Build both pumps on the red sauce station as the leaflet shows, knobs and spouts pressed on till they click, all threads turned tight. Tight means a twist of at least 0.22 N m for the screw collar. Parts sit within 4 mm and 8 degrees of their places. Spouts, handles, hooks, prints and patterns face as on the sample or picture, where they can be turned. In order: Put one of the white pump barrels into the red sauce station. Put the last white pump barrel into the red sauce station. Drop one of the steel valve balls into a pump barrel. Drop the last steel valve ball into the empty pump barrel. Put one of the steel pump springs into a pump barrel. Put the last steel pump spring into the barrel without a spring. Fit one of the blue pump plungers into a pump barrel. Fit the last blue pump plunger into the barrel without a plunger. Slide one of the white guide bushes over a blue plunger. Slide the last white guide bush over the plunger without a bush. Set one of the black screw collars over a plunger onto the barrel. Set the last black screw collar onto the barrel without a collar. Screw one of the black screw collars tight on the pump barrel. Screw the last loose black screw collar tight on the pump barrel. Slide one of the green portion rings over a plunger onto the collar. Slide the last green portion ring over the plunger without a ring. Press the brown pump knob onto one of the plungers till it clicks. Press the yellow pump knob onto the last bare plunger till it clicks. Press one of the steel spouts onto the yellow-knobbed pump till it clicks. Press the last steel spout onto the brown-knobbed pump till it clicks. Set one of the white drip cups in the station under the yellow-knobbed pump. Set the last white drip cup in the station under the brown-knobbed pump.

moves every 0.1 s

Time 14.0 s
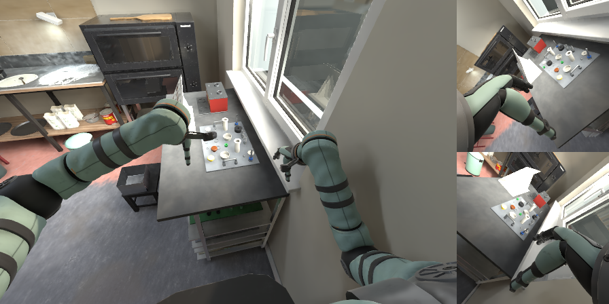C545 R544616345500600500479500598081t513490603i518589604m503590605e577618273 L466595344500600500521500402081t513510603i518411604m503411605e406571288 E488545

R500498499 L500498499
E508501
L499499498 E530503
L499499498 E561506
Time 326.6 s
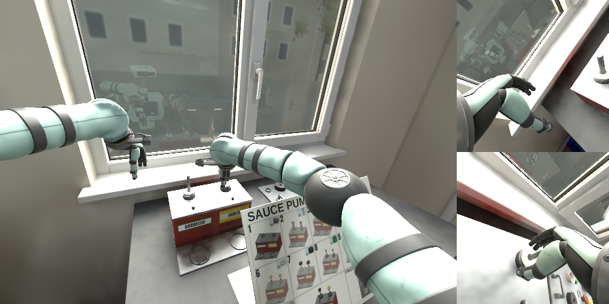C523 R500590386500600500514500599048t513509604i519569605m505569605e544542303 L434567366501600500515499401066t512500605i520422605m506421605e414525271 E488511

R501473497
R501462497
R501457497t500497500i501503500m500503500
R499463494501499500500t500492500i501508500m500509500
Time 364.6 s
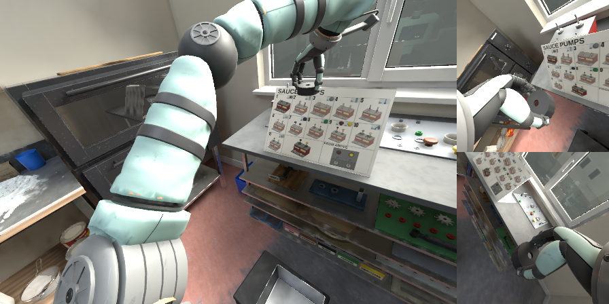C532 R640550254499600501534500594048t513509605i520569605m505569605e604523167 L548537374501600500543500410047t513492605i520432605m506433605e490505320 E554526

B479567475
B480568475
B480567475
B480566475
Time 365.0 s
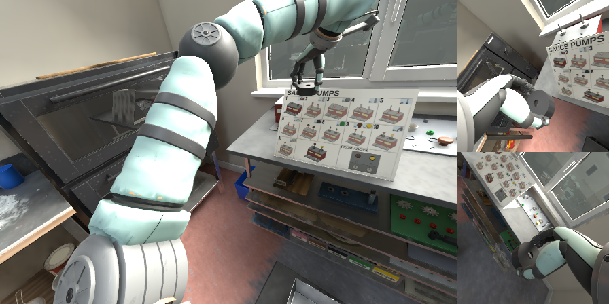C532 R640550254499600501534500594048t513509605i520569605m505569605e604523167 L548537374501600500543499410047t512492605i520432605m506433605e491505320 E554526

B480564476
B481561477
B483558478
B484554480
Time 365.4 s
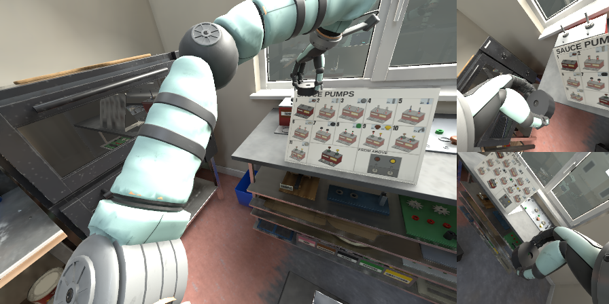C532 R640549254499600501534500594048t513509605i520569605m505569605e604523167 L548537374501600500543499410047t512492605i520432605m506433605e491505320 E554526

B485549482
B486544483
B488538485
B490532488
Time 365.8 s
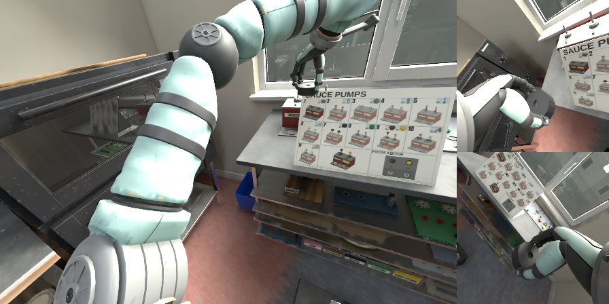C533 R640549254499600500534500594048t513509605i520569605m505569605e603523167 L548537374501600500543499410047t512492605i520432605m506433605e490505320 E554526

Lt502479497 B492525491
B494518493
B496511496
hold
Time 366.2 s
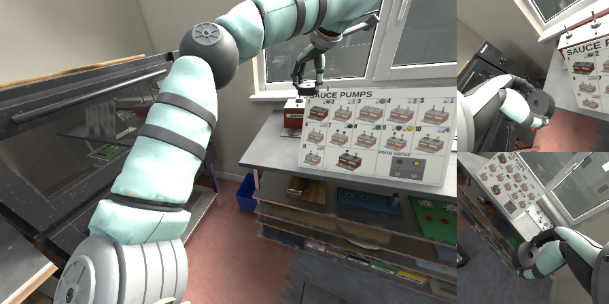C533 R640549253499600500534500594048t513509605i520569605m505569605e601523167 L548537374501600500543499410047t512492605i520432605m506433605e490505321 E554526

hold
hold
hold
hold
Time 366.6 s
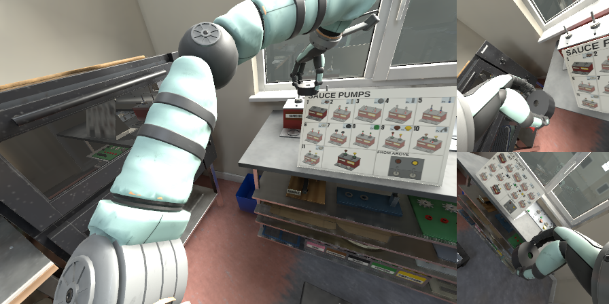C532 R640550254499600501534500594048t513509605i520569605m505569605e600523168 L548537374501600500543500410047t512492605i520432605m506433605e488505322 E554526

hold
B500502500
B500509500
B501520501
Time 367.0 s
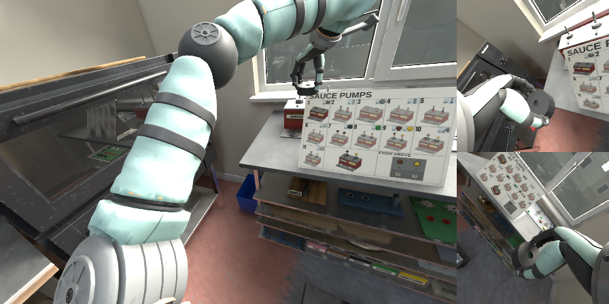C532 R640550254499600501534499594048t513509605i520569605m505569605e600523168 L548537374501600500543500410047t512492605i520432605m506433605e488505323 E554526

B501530501
Rt500520497i498489499m500490499 B501539502
B501547502
B502554502
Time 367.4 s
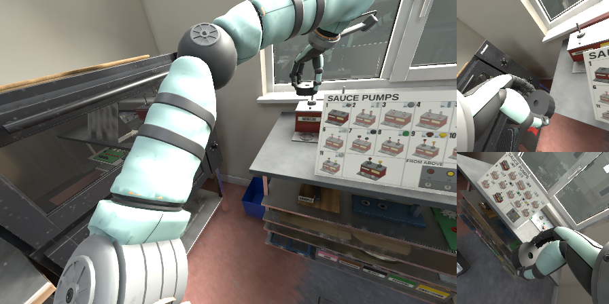C532 R639550254499600501534500594048t513509605i519569605m505569606e602522166 L547537374501600500543499410047t512492605i520432605m506433605e490505320 E554526

Lt503479497 B502559502
B502563503
B502566503
B502567503
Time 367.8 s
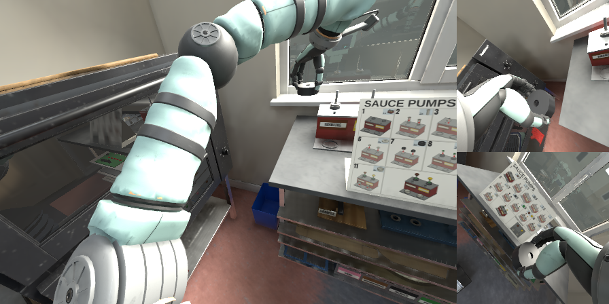C532 R640550254499600501534500594048t512509605i519569605m505569606e600523168 L548537374501600500543500410047t514492605i520432605m506433605e488505322 E554526

B501565503
B501563503
B502559502
B502553502
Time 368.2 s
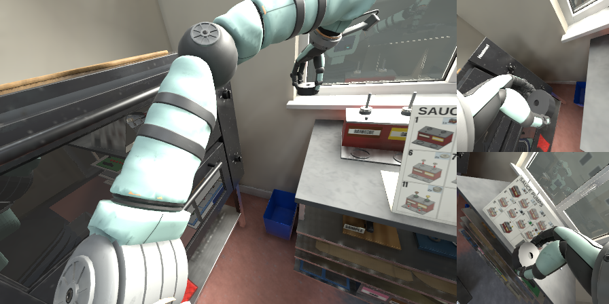C533 R640549253499600500534500594048t512509605i519569605m505569606e602523165 L548537374501600500543499410047t514492605i520432605m506433605e491505319 E554526

B501546502
B501538502
B501530501
B501520501
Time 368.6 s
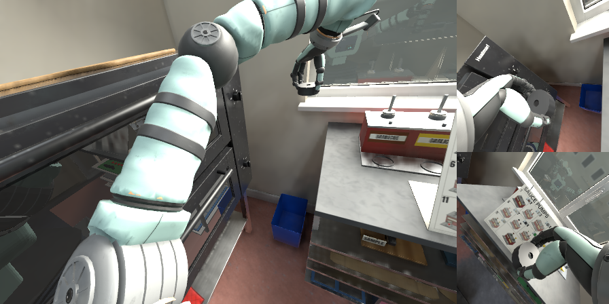C533 R640549253499600500534500594048t512509605i519569605m505569606e602523166 L548537373501600500543499410047t514492605i520432605m506433605e490504320 E554526

B500509500
Lt500479497 B503504498
B511506495
B521511490
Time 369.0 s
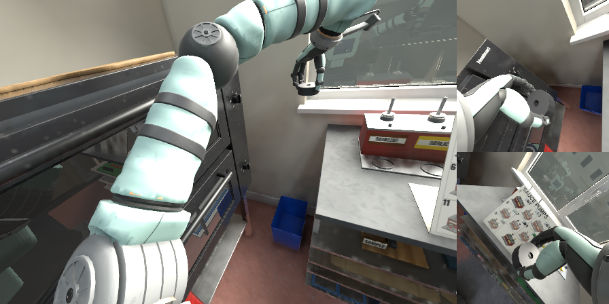C532 R640549254499600501534499594048t512509605i519569605m505569606e600523169 L548536374501600501542500409047t513492605i520432605m506433605e489505323 E554526

B530517486
B538522482
B545526479
B551529476
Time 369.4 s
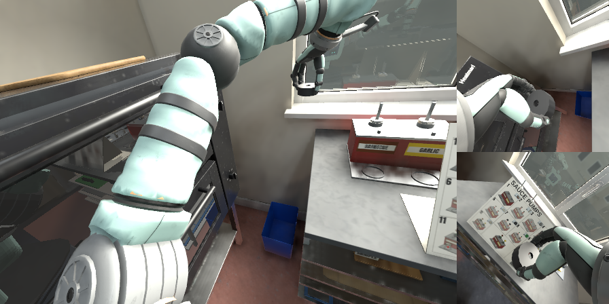C532 R640550254499600501534500594048t512509605i519569605m505569606e600523166 L548537374501600500543499410047t513492605i520432605m506433605e487505319 E554526

B555531474
B556532473
B556532474
B554531475
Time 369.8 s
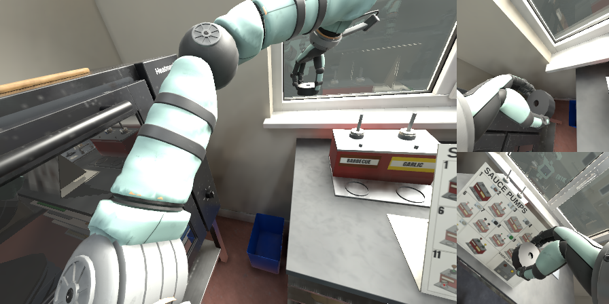C532 R640550254499600501534500594048t512509605i519569605m505569606e599523166 L548537374501600500543499410047t513492605i520432605m506433605e486505318 E554526

B551529476
B546526478
B539522482
B530517486
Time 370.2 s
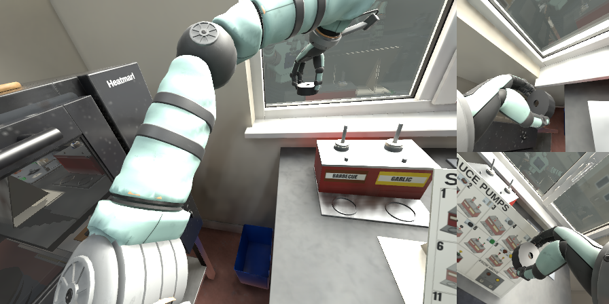C533 R639550253499600500534500594048t512509605i519569605m505569606e599522165 L547537373501600500543499410047t513492605i520432605m506433605e486504319 E554526

B521512490
B512507494
hold
hold
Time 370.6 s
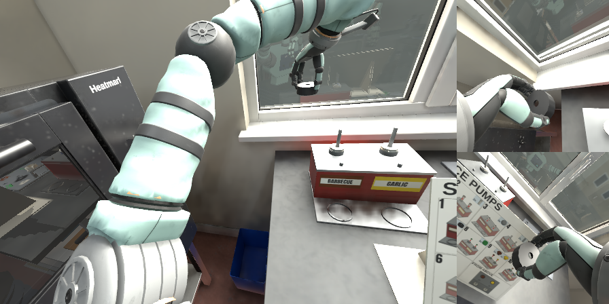C533 R639549253499600500534500594048t512509605i519569605m505569606e599522166 L547537373501600500543499410047t513492605i520432605m506433605e487504321 E554526

hold
hold
hold
hold
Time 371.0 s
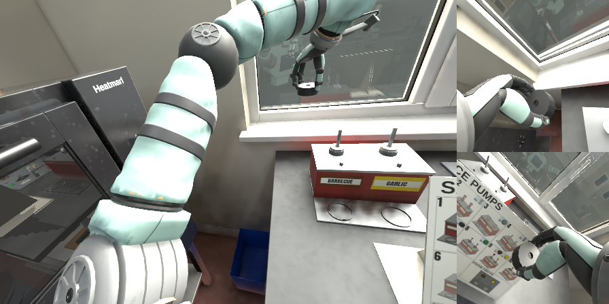C532 R640550254499600501534500594048t512509605i519569605m505569606e600523168 L548537374501600500543499410047t513492605i520432605m506433605e489505322 E554526

hold
hold
L505503495
L515510493
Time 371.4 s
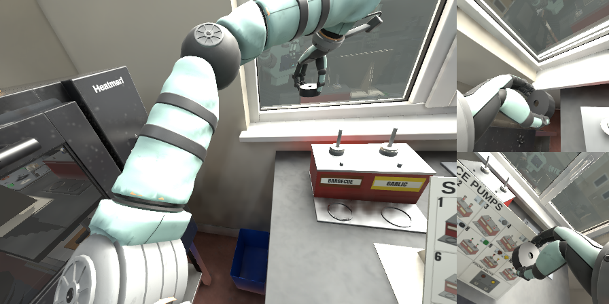C532 R640549253499600501534500594048t512509605i519569605m505569606e600523168 L549538373501600500543499410047t513492605i520432605m506433605e490505322 E554526

L525516490
L531521488
L532522487
L530520487
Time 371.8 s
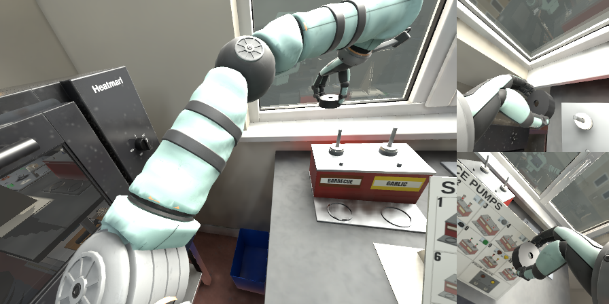C532 R640550254499600501534500594048t512509605i519569605m505569606e600523168 L562547369501600500543499410047t513492605i520432605m506433605e501511318 E554526

L523516489500501499500
L516511492
L507505495
hold
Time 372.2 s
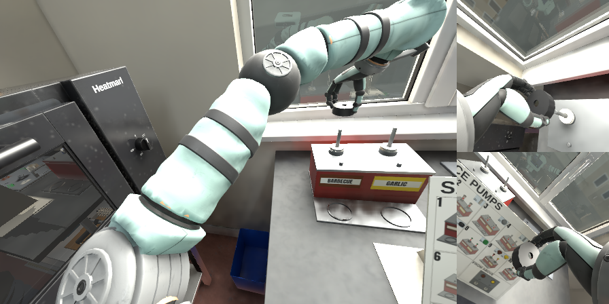C532 R640550253499600501534500594048t512509605i519569605m505569606e600523168 L570553365501600500542499409047t513492605i520432605m506433605e509516315 E554526

hold
Lt502479497m499509499
hold
hold
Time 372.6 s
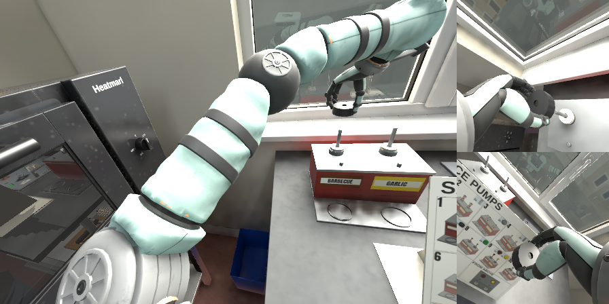C532 R640550253499600501534500594048t512509605i519569605m505569606e600523168 L570552365501600500542499409047t513492605i520432605m505433606e509516315 E554526

L498499500
hold
hold
hold
L497508499
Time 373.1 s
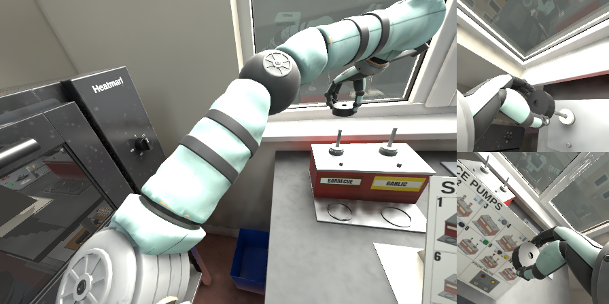C532 R640550253499600501534500594048t512509605i519569605m505569606e600523168 L570553365501600500542499409047t513492605i520432605m505433606e509516315 E554526

L497518498
L498522498
Rt500520497i500490499m500489498 L498521498
L498516498
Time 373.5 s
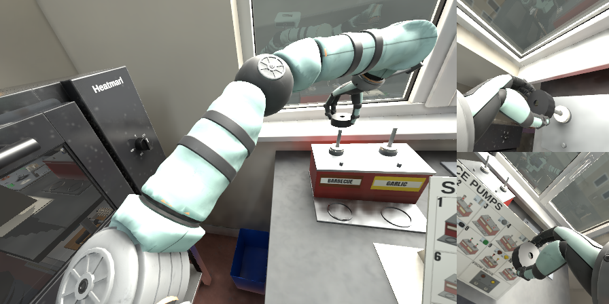C532 R640550253499600501534500594048t512509605i519569605m505569606e600523168 L570561365501600500542499409047t513492605i520432605m505433606e507518318 E554526

L498512499500500500500
L498511499
L498512499
L498517500
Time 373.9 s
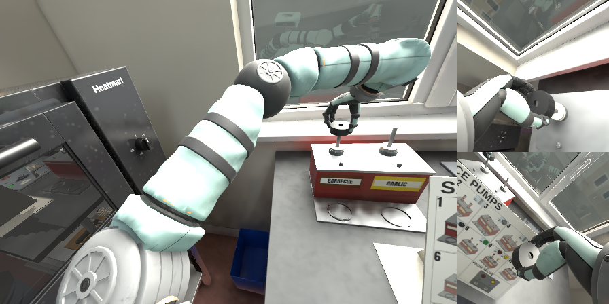C532 R640550253499600501534500594048t512509604i520569605m506569606e600523168 L570568365501600500542499409047t513492605i520432605m505433606e507519319 E554526

L498522500
L498525500
L498524500
L498520500
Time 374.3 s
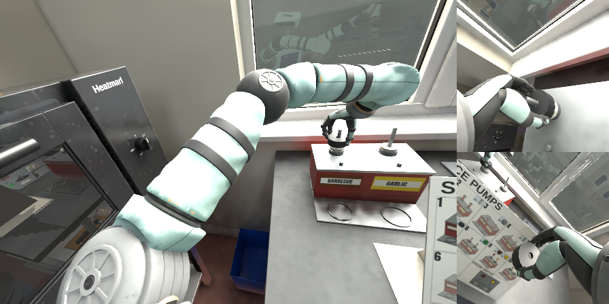C532 R640550253499600501534500594048t512509604i520569605m506569606e600523168 L570579365501600500542499409047t513492605i520432605m505433606e507523321 E554526

L499514499500501500500
L500506499500508500500e499501501
L500500499500517500500
L500500499500532500500
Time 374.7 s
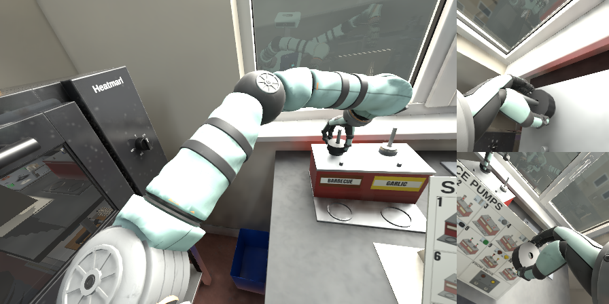C532 R640550253499600501534500594048t512509604i520569605m506569606e600523168 L570583365501600500530500405046t513492605i520432606m505433606e505523323 E554526

Rt502520497m500489497 L499500500499546499500
L499500499499553499500
L499500499499554500500t500480497m501509498
L499500498499554500500
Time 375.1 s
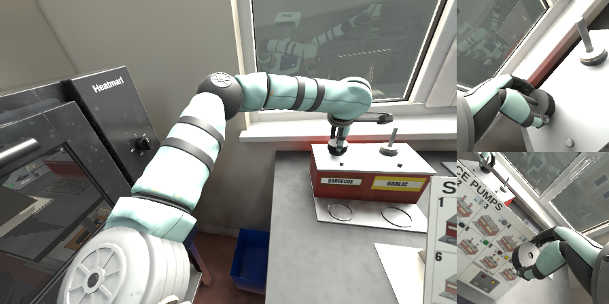C532 R640550254499600501534500594048t512509604i520569605m506569605e600523168 L571583365500600499467499406046t513491605i520431606m505433606e487524334 E554526

L499500498500554499500e473518516
L499500498500554499500
L499500498499554500500
L498500498499554500500
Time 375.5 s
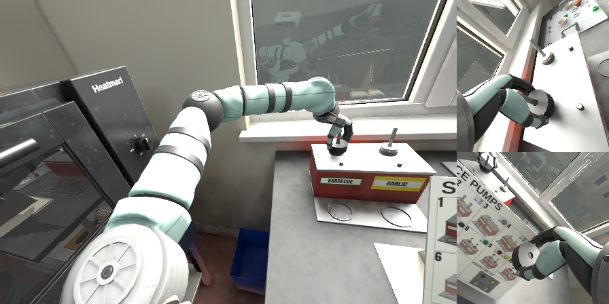C532 R640550253499600501534500594048t512509605i520569605m506569605e600523167 L571583365499600499405499469046t511490604i520431606m505432606e478533340 E554526

L498500498499553499500
L498499498499550499500t503482497i499513498m500512497
L499498499500546500500e553525483
L498499498500534500500t501491499i499507499m500506499
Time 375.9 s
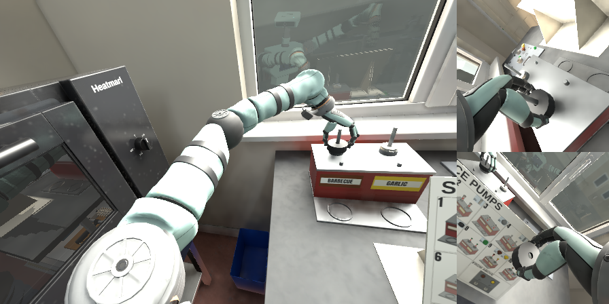C532 R640550253499600501534500594048t512509605i520569605m506569605e600523167 L571583365499600500409499542046t513491604i520431605m505432605e490545337 E554526

L496500497500516500500t498500500i499500500m500499500
Rt503520497i498489499 Lt498500500i500499500m500498500e513506494
R497498500 Lt499501500i500498500m500498500
L497500499500490501500t500502500i500498500m500498500
